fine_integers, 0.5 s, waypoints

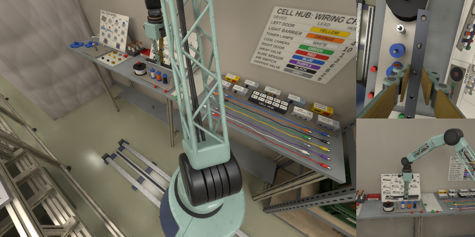R 674 -524 134, 2 -2 -100, 7 -100 2, 26. Base. Camera 24 148 612, 37 -51 -77, -81 -59 0
67385,-52376,13433,31211,1044,232,2556,0,0,0

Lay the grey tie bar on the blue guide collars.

64909,-47061,14309,31392,248,8,1423,19,-3,-1
